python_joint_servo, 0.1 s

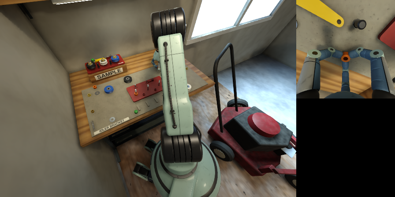R joints 63 39 79 11 58 -122, 249 -526 19, 0 0 -100, 59 81 0, 16, tips 0 -16 132, 14 8 132, -13 7 132. Torso joints 193. Base. Camera 10 143 574, 27 -54 -80, -90 -44 0
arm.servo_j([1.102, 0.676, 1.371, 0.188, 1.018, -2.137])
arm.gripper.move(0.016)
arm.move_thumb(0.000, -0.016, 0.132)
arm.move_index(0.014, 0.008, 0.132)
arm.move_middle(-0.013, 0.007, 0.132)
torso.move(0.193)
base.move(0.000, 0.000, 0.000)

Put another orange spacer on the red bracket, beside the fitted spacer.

arm.servo_j([1.088, 0.582, 1.481, 0.189, 0.999, -2.135])
arm.gripper.move(0.001)
arm.move_thumb(0.000, -0.009, 0.127)
arm.move_index(0.003, 0.002, 0.124)
arm.move_middle(-0.003, 0.001, 0.124)
